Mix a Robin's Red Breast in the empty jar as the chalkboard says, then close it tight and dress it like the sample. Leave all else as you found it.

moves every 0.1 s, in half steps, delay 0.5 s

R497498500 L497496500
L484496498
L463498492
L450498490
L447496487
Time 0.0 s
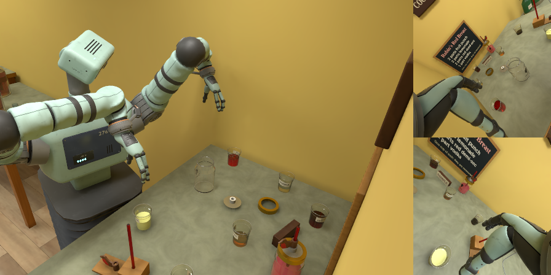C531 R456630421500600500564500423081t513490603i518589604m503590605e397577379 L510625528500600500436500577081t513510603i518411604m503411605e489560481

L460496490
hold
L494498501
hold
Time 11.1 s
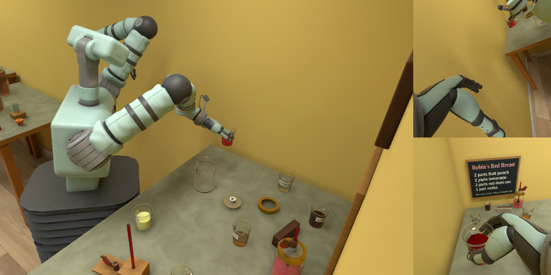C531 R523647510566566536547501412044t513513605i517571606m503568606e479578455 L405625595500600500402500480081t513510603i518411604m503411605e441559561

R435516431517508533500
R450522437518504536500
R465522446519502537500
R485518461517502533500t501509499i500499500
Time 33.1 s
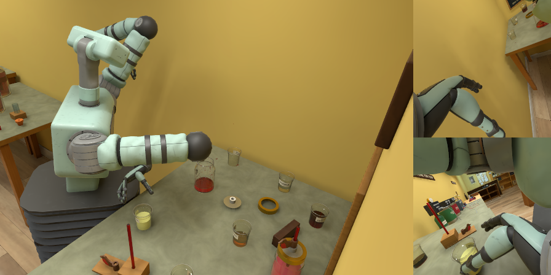C531 R450668436542536417411500455078t513494605i517584606m504585605e497621440 L405625594500600500402500480081t513510603i518411604m503411605e441559561

hold
hold
hold
hold
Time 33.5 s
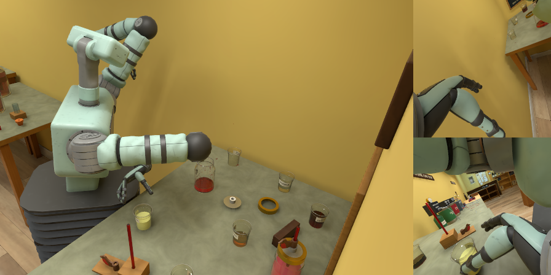C531 R450668437542536417411500455078t513494605i517584606m504585605e497621440 L405625595500600500402500480081t513510603i518411604m503411605e441559561

hold
hold
hold
hold
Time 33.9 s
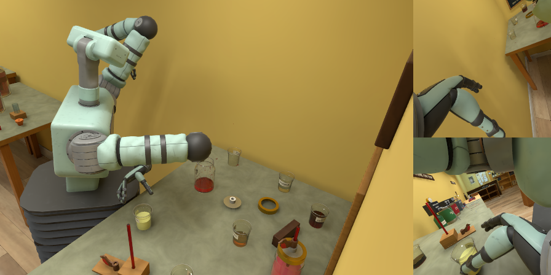C531 R450668437542536417411500455078t513494605i517584606m504585605e497621440 L405625595500600500402500480081t513510603i518411604m503411605e441559561

hold
hold
hold
hold
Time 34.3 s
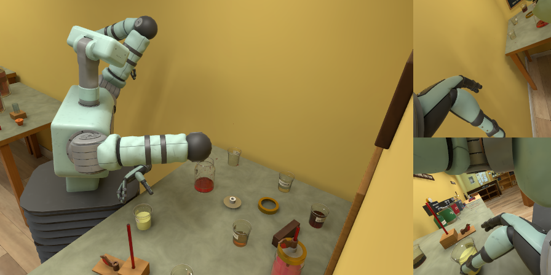C531 R450668437542536417411500455078t513494605i517584606m504585605e497621440 L405625595500600500402500480081t513510603i518411604m503411605e441559561

hold
hold
hold
hold
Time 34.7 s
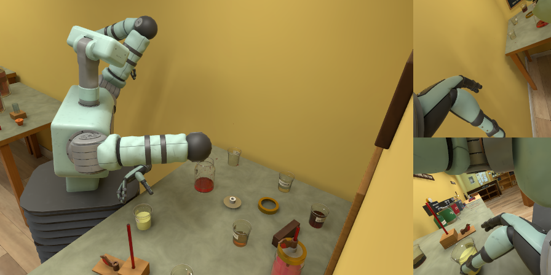C531 R450668437542536417411500455078t513494605i517584606m504585605e497621440 L405625595500600500402500480081t513510603i518411604m503411605e441559561

hold
hold
hold
hold
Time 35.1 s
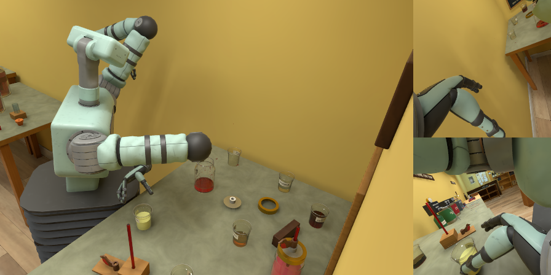C531 R450668437542536417411500455078t513494605i517584606m504585605e497621440 L405625595500600500402500480081t513510603i518411604m503411605e441559561

hold
hold
hold
hold
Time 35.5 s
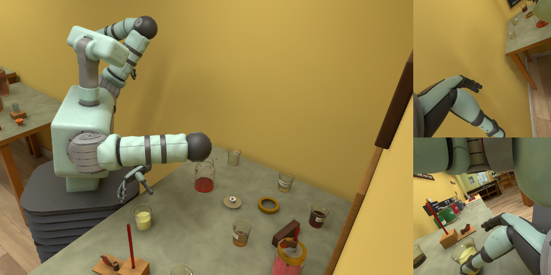C531 R450668437542536417411500455078t513494605i517584606m504585605e497621440 L405625595500600500402500480081t513510603i518411604m503411605e441559561

R507512480t500501500i500502499m500498500
R516528462t500504500i500498500m500495501
R519532454i500498500
R520532457500500500500t500503500i500500499m500497500
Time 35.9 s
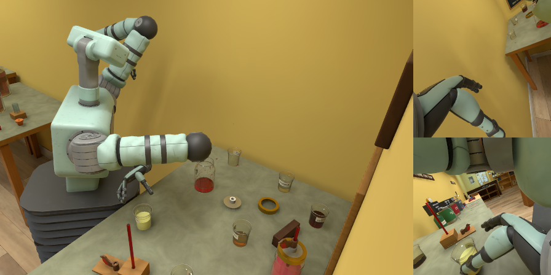C531 R450668437542536417411500455078t513494605i517584606m504585605e497621440 L405625595500600500402500480081t513510603i518411604m503411605e441559561

R517526465
R512518474
R505508486i501507498
Rt500504500i500504499m500498500
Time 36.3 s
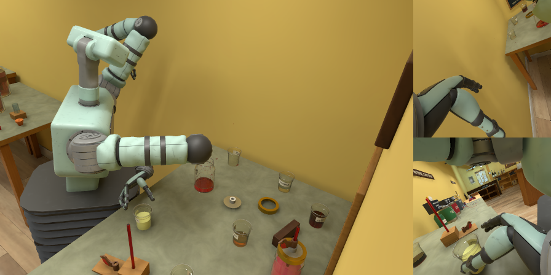C531 R453673430542536417411500455070t513497605i517580607m504581606e498621436 L405625595500600500402500480081t513510603i518411604m503411605e441559561

Rt500501499i501506498m499500500
Ri500501499
Rt500498500i500501499m500501500
Ri500501499
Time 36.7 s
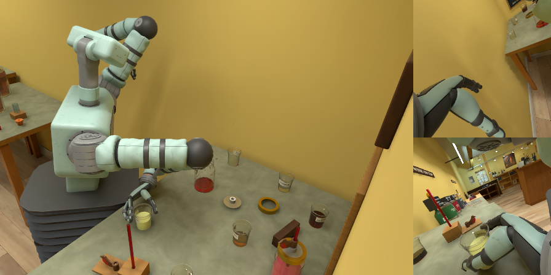C531 R457678425542536416411500455069t513498605i517580607m504580605e498621432 L405625595500600500402500480081t513510603i518411604m503411605e441559561

Ri500503498
Rt500503500i500501498m500497500
Rt500509500i500505499m500492500
Rt500511500i500507498m500488500
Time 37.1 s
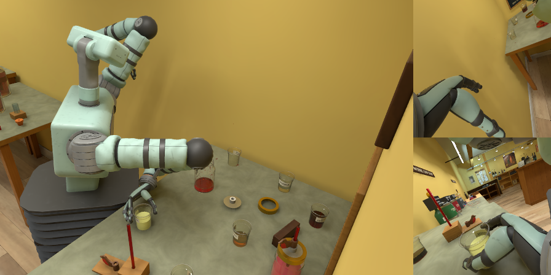C531 R457678425542536416411500455067t513500604i517580607m503580605e498621432 L405625595500600500402500480081t513510603i518411604m503411605e441559561

Rt500511500m500488500
Rt500502500i500501500m500496500
Rt500502500i500495501m500501500
Rt500506499i500493501m500501499
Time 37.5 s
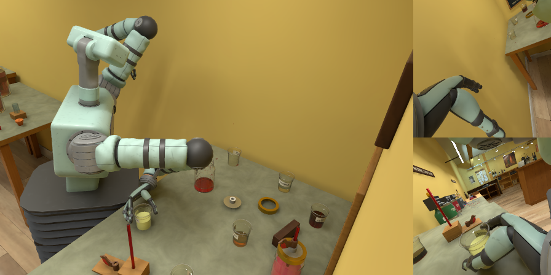C531 R457678425542536416411500455064t513502605i517580606m503577605e498621432 L405625595500600500402500480081t513510603i518411604m503411605e441559561

Rt500506500
Rt500507500i500495500m500497500
Rt500505500m500495500
Ri500497500
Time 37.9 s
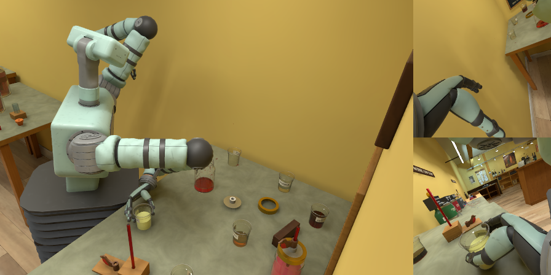C531 R457678425542536416411500455056t513508605i517584606m503569605e498621432 L405625595500600500402500480081t513510603i518411604m503411605e441559561

Rm500494499
Rt500505499
hold
Ri500499499
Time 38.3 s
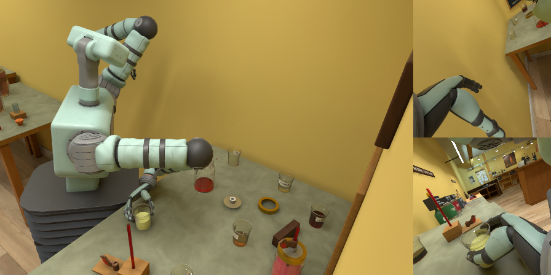C531 R457678425542536416411500455048t513513605i517576606m503570605e498621432 L405625595500600500402500480081t513510603i518411604m503411605e441559561

R498500499
hold
Rt499507499i500499500m500493499
hold
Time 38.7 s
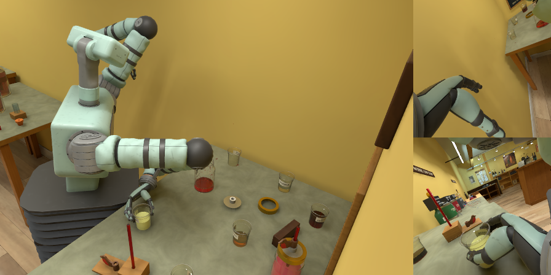C531 R457678425542536416411500455047t513512604i517575606m503570605e498621432 L405625595500600500402500480081t513510603i518411604m503411605e441559561

hold
hold
hold
hold
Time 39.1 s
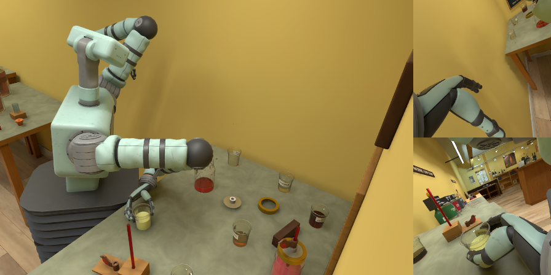C531 R457678425542536416411500455047t513513604i517574606m503569605e498621432 L405625595500600500402500480081t513510603i518411604m503411605e441559561

R498478499
R501454506500498500500
R507434520498492499500
R515422539498488499500
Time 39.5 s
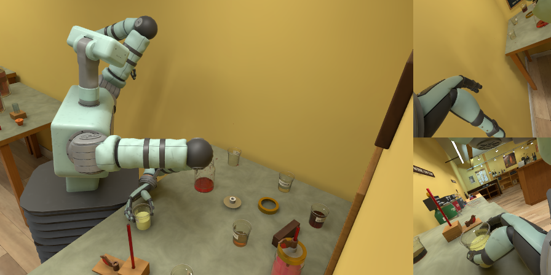C531 R457678425542536416411500455046t513513604i517573606m503569605e498621432 L405625595500600500402500480081t513510603i518411604m503411605e441559561

R523422552500488500500
R529426562500488500500
R533434570500486500500
R536442575502486501500
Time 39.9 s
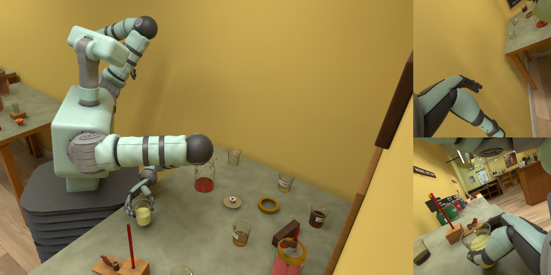C531 R458670427544536418412500453046t513513604i517573606m503569605e498614433 L405625594500600500402500480081t513510603i518411604m503411605e441559561

R539450577506486505500
R542456577511486506500
R545464579514486505500
R547470581518486506500
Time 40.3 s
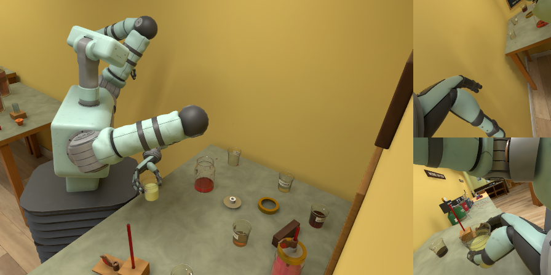C531 R464654441552537423417500444046t513513604i517573606m503569605e491594444 L405625595500600500402500480081t513510603i518411604m503411605e441559561

R551478581520486507500
R554486581521486508500
R558496579526488509500
R560504576532488511500
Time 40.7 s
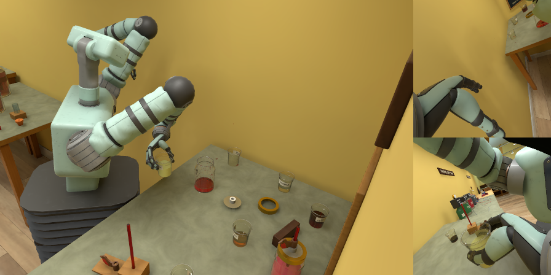C531 R474645459557544431422501437046t513513604i517573606m503569605e480579454 L405625595500600500402500480081t513510603i518411604m503411605e441559561

R561514559535490514500
R557520538535494517500
R544520511534498515500t500508500i500499500
R529516492528498513500e541524449
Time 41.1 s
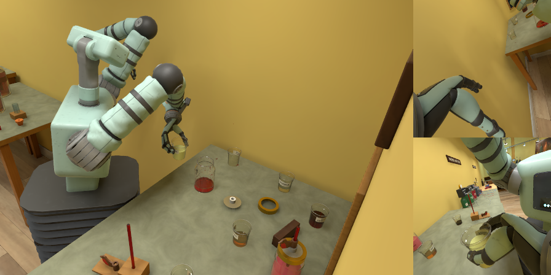C531 R486643478559559444428507431046t513513604i517573606m503569605e473576462 L405625595500600500402500480081t513510603i518411604m503411605e441559561

R514508488515498506500e528518463
R502502494506500502500e508506489
hold
hold
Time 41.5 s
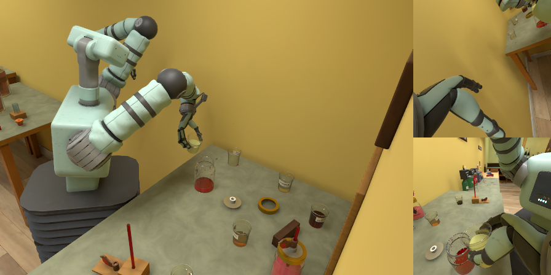C531 R497647488552577463429515431046t513513604i517573606m503569605e479580458 L405625595500600500402500480081t513510603i518411604m503411605e441559561

hold
R501498496
hold
hold
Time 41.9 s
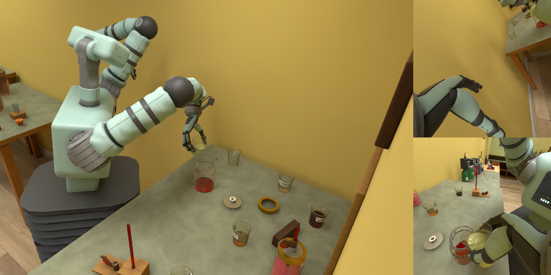C531 R499648487550581469429518432045t513514605i517572606m503570605e482582454 L405625595500600500402500480081t513510603i518411604m503411605e441559561

hold
hold
hold
hold
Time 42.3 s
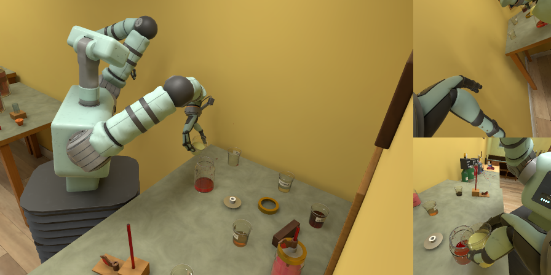C531 R499649487550581469429518432045t513514605i517572606m503570605e482582453 L405625595500600500402500480081t513510603i518411604m503411605e441559561

hold
hold
hold
hold
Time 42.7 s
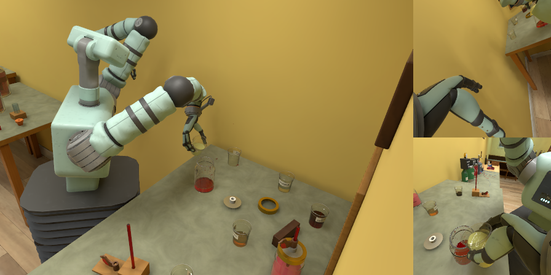C531 R499649488550581469429518432045t513514605i517572606m503570605e482582454 L405625595500600500402500480081t513510603i518411604m503411605e441559561

hold
R500498493509500504500
R503500490518500509500
R505500486522500511500
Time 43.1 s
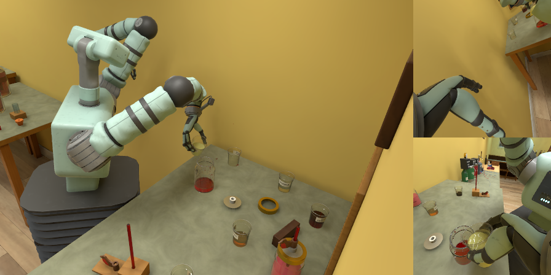C531 R499649487550581469429518432045t513514605i517572606m503570605e482582453 L405625595500600500402500480081t513510603i518411604m503411605e441559561

R506502485523500512500
R504500488523500512500
R502498491523500512500
R500498493523500512500
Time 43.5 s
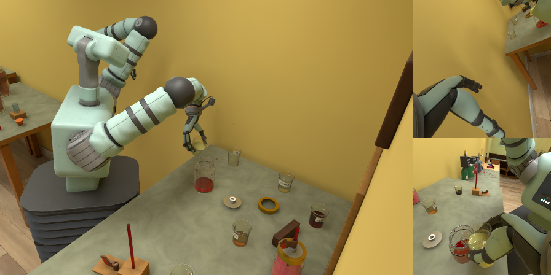C531 R499649487547585475428520433045t513514605i517572606m503570605e484583449 L405625595500600500402500480081t513510603i518411604m503411605e441559561

R499496494523500512500
R499496494523500512500
R500496493523500512500
R500496493523500512500
